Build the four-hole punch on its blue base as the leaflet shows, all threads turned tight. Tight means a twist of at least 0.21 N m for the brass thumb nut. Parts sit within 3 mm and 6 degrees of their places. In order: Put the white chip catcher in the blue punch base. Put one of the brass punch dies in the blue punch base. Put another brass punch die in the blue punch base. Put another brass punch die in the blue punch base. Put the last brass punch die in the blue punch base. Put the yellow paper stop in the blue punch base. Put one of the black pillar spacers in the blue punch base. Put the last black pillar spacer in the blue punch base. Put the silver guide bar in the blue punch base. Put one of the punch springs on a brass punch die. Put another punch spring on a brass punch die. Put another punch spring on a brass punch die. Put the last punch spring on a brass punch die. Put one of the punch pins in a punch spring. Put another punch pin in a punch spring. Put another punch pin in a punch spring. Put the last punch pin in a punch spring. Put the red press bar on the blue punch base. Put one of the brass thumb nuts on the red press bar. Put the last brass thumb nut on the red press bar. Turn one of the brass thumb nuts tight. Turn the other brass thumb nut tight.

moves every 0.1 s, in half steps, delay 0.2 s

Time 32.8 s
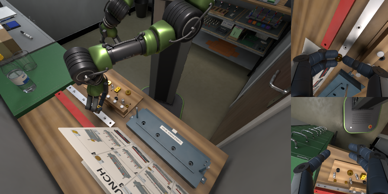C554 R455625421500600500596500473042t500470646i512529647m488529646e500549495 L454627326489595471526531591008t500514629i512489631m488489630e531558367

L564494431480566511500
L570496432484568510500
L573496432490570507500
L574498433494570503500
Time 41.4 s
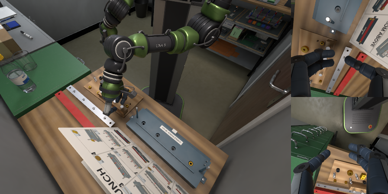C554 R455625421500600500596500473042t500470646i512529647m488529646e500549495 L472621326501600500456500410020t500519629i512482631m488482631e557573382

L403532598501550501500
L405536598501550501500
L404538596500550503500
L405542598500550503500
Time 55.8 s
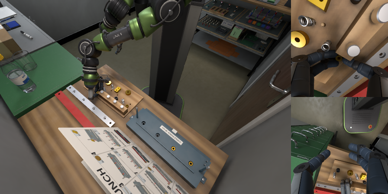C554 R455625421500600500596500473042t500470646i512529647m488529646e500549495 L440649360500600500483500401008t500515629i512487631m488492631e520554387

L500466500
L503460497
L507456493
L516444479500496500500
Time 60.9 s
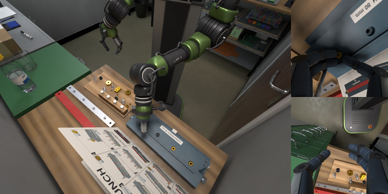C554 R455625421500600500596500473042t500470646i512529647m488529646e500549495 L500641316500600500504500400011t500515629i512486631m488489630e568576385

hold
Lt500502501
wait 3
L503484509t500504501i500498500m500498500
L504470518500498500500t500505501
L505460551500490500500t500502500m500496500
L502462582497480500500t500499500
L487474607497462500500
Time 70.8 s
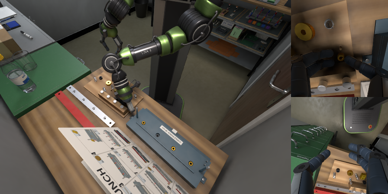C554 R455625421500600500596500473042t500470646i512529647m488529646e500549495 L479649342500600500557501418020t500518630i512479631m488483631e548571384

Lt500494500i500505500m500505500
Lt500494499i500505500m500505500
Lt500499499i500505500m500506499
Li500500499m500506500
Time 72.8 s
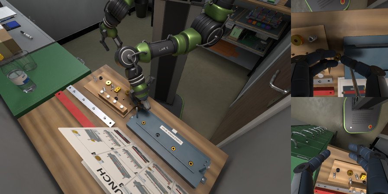C554 R455625421500600500596500473042t500470646i512529647m488529646e501549495 L498637335500600500565500424005t500510630i512485631m488490631e564576387

L551502372499536499500
L533506367499534499500
L521512387499524499500
L514516417
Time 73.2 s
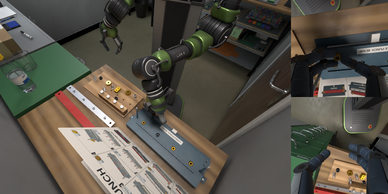C554 R455625421500600500596500473042t500470646i512529647m488529646e501549495 L513636319500600501556501417005t500510630i512485631m488490631e570577386

L509514452497506500500
hold
hold
L501500499
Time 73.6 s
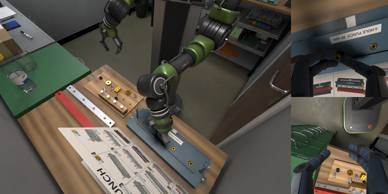C554 R455625421500600500596500473042t500470646i512529647m488529646e500549495 L515638303500600501547500412005t500510630i512485631m488490631e567575380

hold
hold
L500510497
L500520497
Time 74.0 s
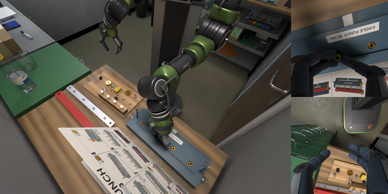C554 R455625421500600500596500473042t500470646i512529647m488529646e500549495 L516639302500600500546500411005t500510630i512485631m488490631e567575380

L501518499
L501510499
hold
hold
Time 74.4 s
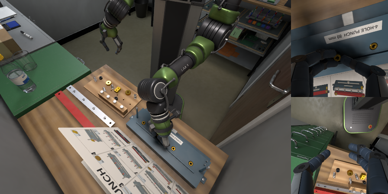C554 R455625421500600500596500473042t500470646i512529647m488529646e500549495 L516641302500600500546500411005t500510630i512485631m488491630e567575379

hold
L503504500
hold
hold
L501506501
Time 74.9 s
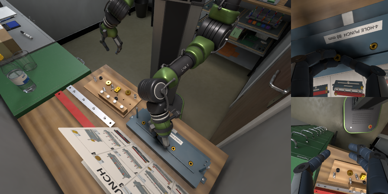C554 R455625421500600500596500473042t500470646i512529647m488529646e500549495 L516641302500600500546500411005t500510630i512485631m488491630e567575379

hold
L500506500
L500506500
hold
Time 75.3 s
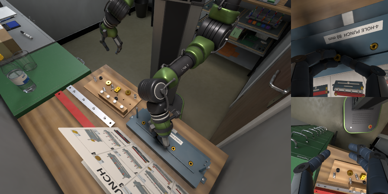C554 R455625421500600500596500473042t500470646i512529647m488529646e500549495 L516641302500600500546500411005t500510630i512485631m488491629e567575379

hold
L503504500
L503502500
hold
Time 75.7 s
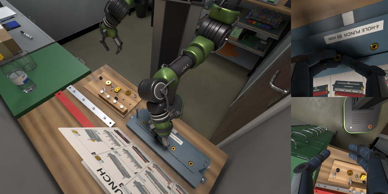C554 R455625421500600500596500473042t500470646i512529647m488529646e500549495 L516642302500600499546500411005t500510630i512485631m488491628e567575379

hold
hold
L506500500
hold
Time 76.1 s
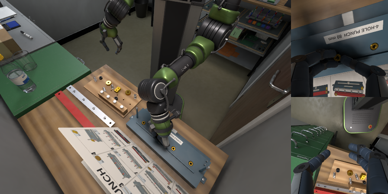C554 R455625421500600500596500473042t500470646i512529647m488529646e500549495 L516642302500600500546500411005t500510630i512485631m488491629e567575380

hold
hold
hold
L501502501
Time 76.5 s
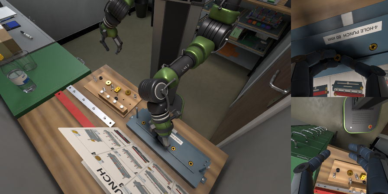C554 R455625421500600500596500473042t500470646i512529647m488529646e500549495 L516641302500600500546500411005t500510630i512485631m488491629e567575380

L499502501
hold
hold
hold
Lt500499500i500501500m500500501
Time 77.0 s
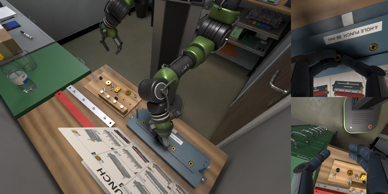C554 R455625421500600500596500473042t500470646i512529647m488529646e500549495 L516641302500600500546500411005t500510630i512485631m488491629e567575380

Lt500500499i500501500m500500501
Lt500502500i500498500m500498500
Lt500503500i500497500m500497500
Lt500504500i500496500m500496500
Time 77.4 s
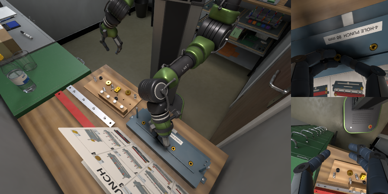C554 R455625421500600500596500473042t500470646i512529647m488529646e500549495 L516641302500600500546500411005t500511630i512484631m488492629e567575380

Li500499500m500496501
Li500502500m500496501
hold
Lm500497502
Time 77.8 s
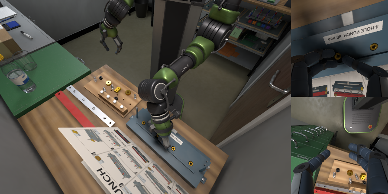C554 R455625421500600500596500473042t500470646i512529647m488529646e500549495 L516642302500600500546500411012t500515630i512482631m488489628e567575379

Lt500501500
Li500501500
Lm500499501
hold
hold
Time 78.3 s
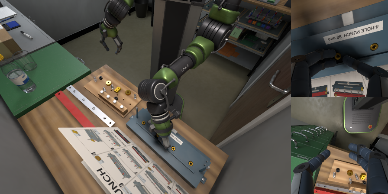C554 R455625421500600500596500473042t500470646i512529647m488529646e500549495 L516642302500600500546500411013t500515630i512484631m488486630e567575379

L500496503504500501500
L499492507506500503500
L497488508507500504500
L497488511507500504500
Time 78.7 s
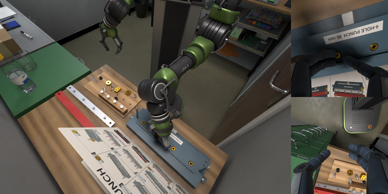C554 R455625421500600500596500473042t500470646i512529647m488529646e500549495 L516642302500600500546500411013t500516630i512485631m488486630e567575379

L498492513507500504500
L498496513508500503500
L498498513507500504500
L498498513507500504500
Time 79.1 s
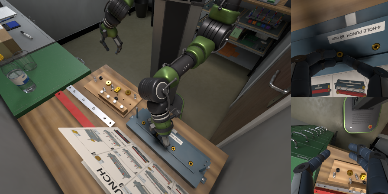C554 R455625421500600500596500473042t500470646i512529647m488529646e500549495 L515640303498600504546505412013t500516630i512485631m488486630e567575379

L496500513506500503500
L494502511
L494502511
L494502508501500501500
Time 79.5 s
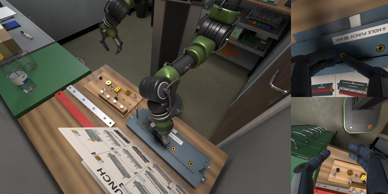C554 R455625421500600500596500473042t500470646i512529647m488529646e500549495 L515640305496600508546509412013t500516630i512485631m488486630e567575380

L494502508
L494504506
L496504504
L497504503
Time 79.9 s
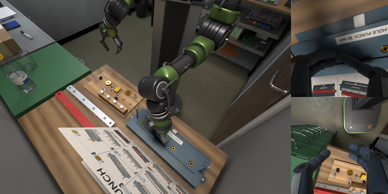C554 R455625421500600500596500473042t500470646i512529647m488529646e500549495 L513640307495599509546510412013t500516630i512485631m488486630e567575380

L499492501499500499500
L500480500494500497500
L501470499493500496500
L503468497493500496500
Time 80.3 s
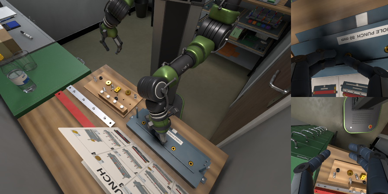C554 R455625421500600500596500473042t500470646i512529647m488529646e500549495 L513641307495599509546510412013t500516630i512485631m488486630e567575380

L501476499494500497500
L501486499
hold
hold
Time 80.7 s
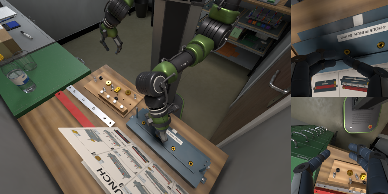C554 R455625421500600500596500473042t500470646i512529647m488529646e500549495 L513636307497600505546506412013t500516630i512485631m488486630e567575380

hold
L501492501
L501488501
hold
L501494501
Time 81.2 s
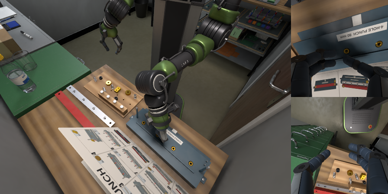C554 R455625421500600500596500473042t500470646i512529647m488529646e500549495 L513636307498600505546505412013t500516630i512485631m488486630e567575380

hold
hold
Lt500501500m500499500
Lt500507507i500494506m500493507
Lt500526516i500476515m500475516
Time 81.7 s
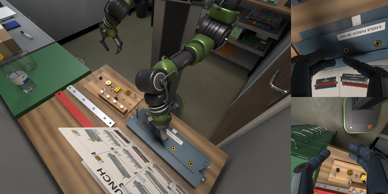C554 R455625421500600500596500473042t500470646i512529647m488529646e500549495 L513634307498600505546505412013t500516630i512485631m488486630e567575381

Lt500546517i500460517m500459517
Lt500548510i500453510m500453510
Lm500466502
Lt500519497i500477498m500477498
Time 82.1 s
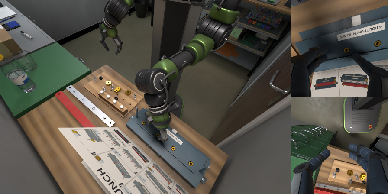C554 R455625421500600500596500473042t500470646i512529647m488529646e500549495 L513634307498600505546505412074t500548647i512456648m488456648e567575381

Li500489498m500489498
hold
L500496503t500497499i500503499m500503499
L503486511500504500500t500489500i500511500m500512500
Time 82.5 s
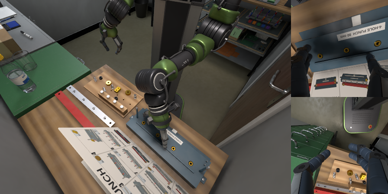C554 R455625421500600500596500473042t500470646i512529647m488529646e500549495 L513634307498600505546505412126t500574646i512427647m488426647e567575381

L503472525500512500500t500488500i500511500
L502464559500528500500t500489500i500511500m500511500
L500460592501544499500t500489499i500510499m500510499
L493464616501560499500t500489500i500510500m500511500
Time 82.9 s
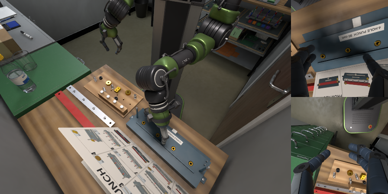C554 R455625421500600500596500473042t500470646i512529647m488529646e500549495 L513632309498600505543505410109t500564646i512437647m488437647e568576382

L483466626501572499500t500489500i500511500m500511500
L463472623501578499500t500488500i500512500m500512500
L445478615500580497500t500488500i500511500m500511500
L422486604501576499500t500489500i500511500m500511500
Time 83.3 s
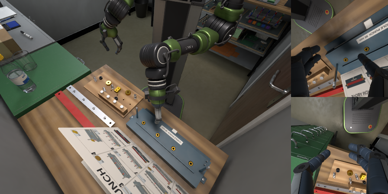C554 R455625421500600500596500473042t500470646i512529647m488529646e500549495 L511626327501600505511505401084t500551646i512449647m488450647e577578391

L406492592500570500500t500488500i500512500m500512500
L393498582501562501500t500488500i500512500m500512500
L386502578501556501500t500488500i500512500m500512500
L383504572501548501500t500488500i500512500m500512500
